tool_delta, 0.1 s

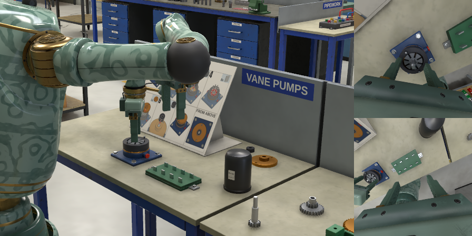R -10 446 1409, 0 100 0, 46 0 -89, 70. L -125 586 1610, 0 100 0, -4 0 -100, 60. Base. Camera 659, 0 31 95, 100 0 0

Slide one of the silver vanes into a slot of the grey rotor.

R497488526500500523460 L490485472500500500500 B500500500
